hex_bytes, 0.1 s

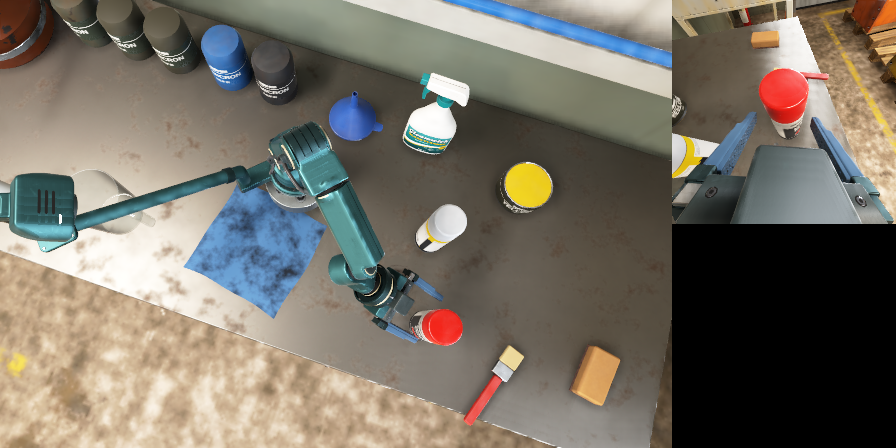R 171 850 8, 64 70 -30, -54 13 -83, 80. Camera 1913, 1 98 21, 100 -1 0

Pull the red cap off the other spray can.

81F7FF82E800800800000
